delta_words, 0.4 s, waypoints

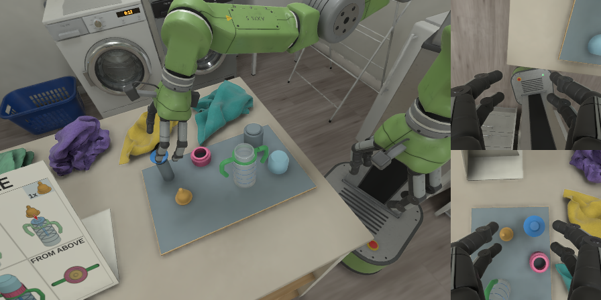R -174 399 362, -40 90 -17, -39 0 92, 77, tips 18 -46 147, 18 46 147, -18 46 147, -18 -47 147. L 258 397 236, -1 100 1, -48 -1 88, 67, tips 18 42 147, 18 -41 147, -18 -41 147, -18 42 147. Base. Camera 563, -6 77 64, 100 7 0

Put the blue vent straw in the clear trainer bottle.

R left 33 down 16 away 4 tipnear 2 cw 1 tipleft 4 open 1t500500500i500500500m500500500r500499500 L right 0 open 1t500500500i500500500m500500500r500500500 B500500500
